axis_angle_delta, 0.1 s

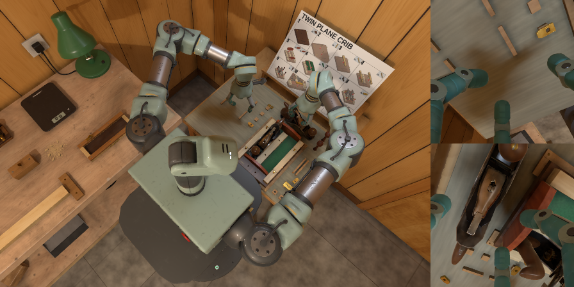R 601 -29 123, -2 0 -100, -100 1 2, 67, tips 0 -64 147, 25 15 149, -27 16 149. L 474 206 120, 0 0 -100, -1 -100 0, 56, tips 0 58 147, 21 -12 146, -22 -12 147. Base. Camera -53 -159 1153, 28 27 -92, 70 -72 0

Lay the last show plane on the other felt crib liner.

right gripper: 6.3; thumb: 0.0 -0.1 0.0; index: -0.4 -0.2 -0.1; middle: 0.4 -0.2 -0.1
left thumb: 0.0 0.0 0.0; index: -0.1 0.0 0.0; middle: 0.0 0.0 0.0
base: 0.0 0.0 0.0
